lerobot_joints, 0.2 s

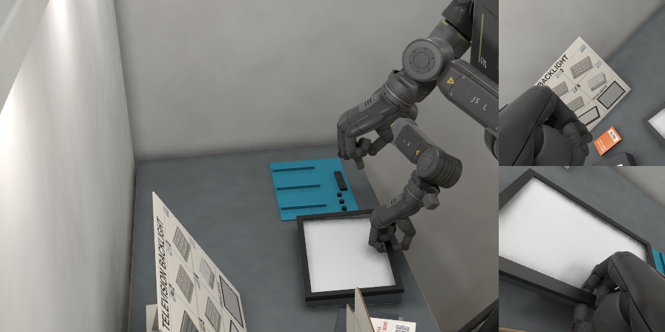R joints 42 -2 -94 95 9 -102 109, 302 113 821, -4 6 -100, 97 -25 -5, 0, tips 17 36 106, 20 50 107, 6 45 63, -10 43 56, -22 42 51. L joints 56 73 -31 120 76 -85 28, 416 331 1162, 0 0 -100, -98 20 0, 0, tips 21 -44 80, 18 -48 125, 6 -43 74, -10 -40 66, -22 -39 60. Torso joints 382. Base. Camera 693 1589 1827, -6 -89 -46, -99 9 -5
{"right_j1.pos": 42.4, "right_j2.pos": -2.2, "right_j3.pos": -93.5, "right_j4.pos": 94.8, "right_j5.pos": 9.4, "right_j6.pos": -102.3, "right_j7.pos": 108.5, "right_grip.pos": 0, "right_thumb_x.pos": 17.2, "right_thumb_y.pos": 35.8, "right_thumb_z.pos": 105.7, "right_index_x.pos": 19.6, "right_index_y.pos": 49.7, "right_index_z.pos": 107.2, "right_middle_x.pos": 6.5, "right_middle_y.pos": 44.5, "right_middle_z.pos": 63.0, "right_ring_x.pos": -10.2, "right_ring_y.pos": 42.6, "right_ring_z.pos": 56.2, "right_little_x.pos": -21.7, "right_little_y.pos": 41.7, "right_little_z.pos": 51.3, "left_j1.pos": 56.2, "left_j2.pos": 73.1, "left_j3.pos": -31.4, "left_j4.pos": 120.1, "left_j5.pos": 76.3, "left_j6.pos": -84.8, "left_j7.pos": 28.1, "left_grip.pos": 0, "left_thumb_x.pos": 21.0, "left_thumb_y.pos": -43.9, "left_thumb_z.pos": 80.3, "left_index_x.pos": 17.6, "left_index_y.pos": -47.9, "left_index_z.pos": 124.6, "left_middle_x.pos": 6.3, "left_middle_y.pos": -43.3, "left_middle_z.pos": 74.3, "left_ring_x.pos": -10.1, "left_ring_y.pos": -40.1, "left_ring_z.pos": 66.1, "left_little_x.pos": -22.3, "left_little_y.pos": -38.8, "left_little_z.pos": 59.8, "t1.pos": 382.2, "forward.pos": 0.0, "left.pos": 0.0, "turn_left.pos": 0.0}

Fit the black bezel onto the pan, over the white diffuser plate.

{"right_j1.pos": 42.4, "right_j2.pos": -2.2, "right_j3.pos": -93.6, "right_j4.pos": 94.8, "right_j5.pos": 9.3, "right_j6.pos": -102.5, "right_j7.pos": 108.6, "right_grip.pos": 0, "right_thumb_x.pos": 17.1, "right_thumb_y.pos": 34.5, "right_thumb_z.pos": 105.6, "right_index_x.pos": 19.6, "right_index_y.pos": 50.7, "right_index_z.pos": 107.2, "right_middle_x.pos": 6.5, "right_middle_y.pos": 44.6, "right_middle_z.pos": 63.0, "right_ring_x.pos": -10.5, "right_ring_y.pos": 42.1, "right_ring_z.pos": 55.6, "right_little_x.pos": -21.1, "right_little_y.pos": 41.3, "right_little_z.pos": 51.7, "left_j1.pos": 56.2, "left_j2.pos": 73.1, "left_j3.pos": -31.4, "left_j4.pos": 120.1, "left_j5.pos": 76.4, "left_j6.pos": -84.8, "left_j7.pos": 28.1, "left_grip.pos": 0, "left_thumb_x.pos": 20.9, "left_thumb_y.pos": -44.6, "left_thumb_z.pos": 79.8, "left_index_x.pos": 17.5, "left_index_y.pos": -48.1, "left_index_z.pos": 124.9, "left_middle_x.pos": 6.1, "left_middle_y.pos": -42.8, "left_middle_z.pos": 74.6, "left_ring_x.pos": -10.2, "left_ring_y.pos": -40.3, "left_ring_z.pos": 65.8, "left_little_x.pos": -22.6, "left_little_y.pos": -38.3, "left_little_z.pos": 59.6, "t1.pos": 382.2, "forward.pos": -0.2, "left.pos": 0.0, "turn_left.pos": 0.0}
